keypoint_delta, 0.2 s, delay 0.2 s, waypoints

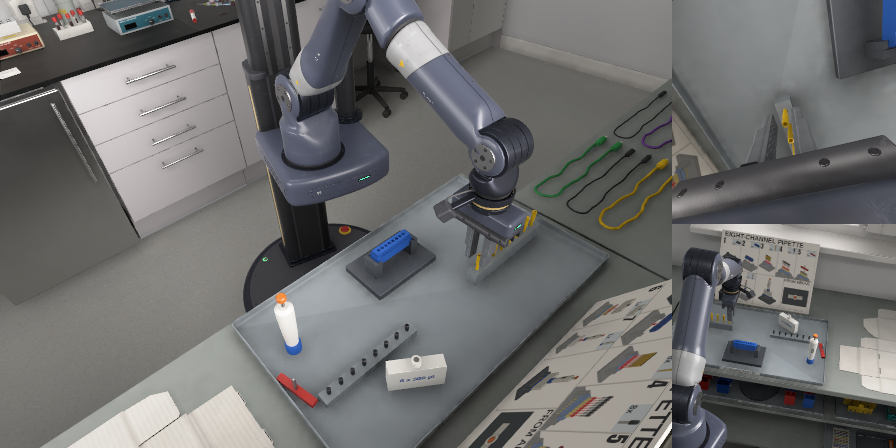R 205 593 543, 0 100 1, -63 -1 78, 20. Base. Camera 669, -5 68 73, 100 8 0

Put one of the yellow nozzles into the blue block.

R499509501502499500502500500 B500500500
